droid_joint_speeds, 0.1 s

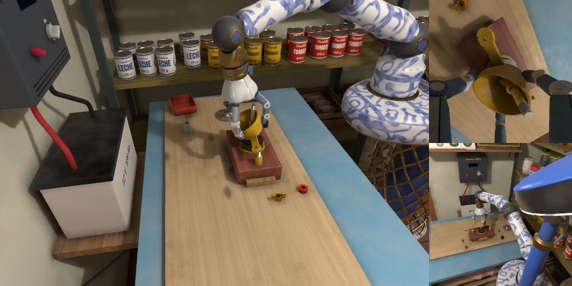R joints -5 56 25 51 -17 86 -96, 610 164 145, -18 0 -98, -49 87 9, 76, tips 0 -46 146, 40 22 146, -40 23 146. Torso joints 554. Base. Camera 771 828 593, -9 -80 -60, -99 14 -5

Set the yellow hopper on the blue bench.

[0.09, -0.51, 0.00, 0.75, -0.06, -0.61, 0.15, 0.57, 0.000, 0.000, 0.000, 0.000, 0.000, 0.000, 0.000, 0.000, 0.000, 0.000, 0.000, 0.000, 0.00]
